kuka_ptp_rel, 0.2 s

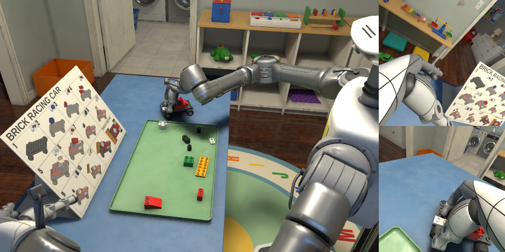R joints 69 40 -68 103 36 -94 125, 740 -111 801, 25 22 -94, 70 -72 2, 11, tips 16 31 123, 18 70 124, 7 47 80, -11 42 77. L joints 9 61 45 85 -94 84 -126, 536 579 995, 47 -79 -40, -77 -59 26, 104, tips 9 10 133, 25 -112 135, 6 -113 135, -11 -113 131. Torso joints 521. Camera 88 778 1459, 43 -71 -56, -85 -53 2

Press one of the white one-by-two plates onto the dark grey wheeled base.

R: PTP_REL {A1 1.43, A2 -0.89, A3 -0.32, A4 -1.78, A5 2.76, A6 -1.53, A7 -2.65}
R: SET_ring({ring_x 0.1, ring_y 0.2, ring_z -1.2})
